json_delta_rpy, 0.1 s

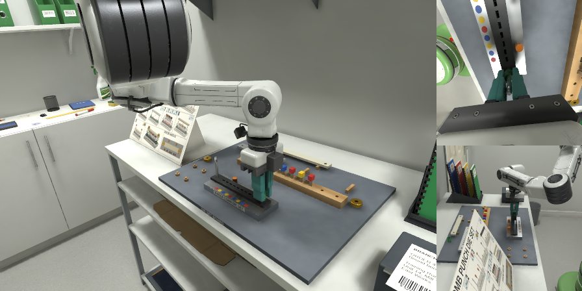R 597 33 69, 0 0 -100, 100 -1 0, 16. Base. Camera 169 -333 443, 58 71 -40, 75 -66 -7

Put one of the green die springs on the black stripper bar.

{"arm": {"position": {"x": -0.2, "y": 0.1, "z": -1.1}, "grip": 0.30}}
